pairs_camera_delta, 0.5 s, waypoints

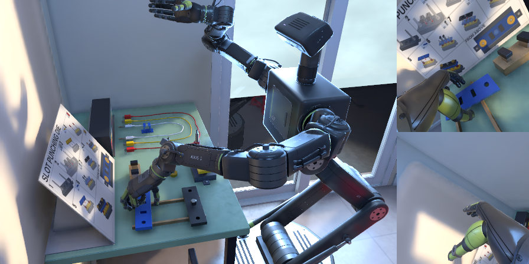R -116 -419 1162, -72 20 -66, -68 -40 62, 96, tips 15 -12 123, 21 106 124, 4 106 125, -13 107 122, -28 104 102. L -176 227 1111, 0 85 53, 99 -8 13, 67, tips 15 -5 124, 24 -88 126, 6 -87 126, -10 -40 66, -21 -40 59. Camera 815, 0 -85 -52

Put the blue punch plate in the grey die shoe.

R: position x=+0 y=+0 z=+0 rotation rx=-0.1 ry=+0.0 rz=+0.0 | L: position x=+0 y=+13 z=+8 rotation rx=+0.0 ry=+0.0 rz=+0.1 grip=-15 thumb thumb_x=+0 thumb_y=-7 thumb_z=+0 index index_x=+0 index_y=+8 index_z=+0 middle middle_x=+1 middle_y=+10 middle_z=+0 ring ring_x=+0 ring_y=+0 ring_z=-1 little little_x=+0 little_y=+0 little_z=+0
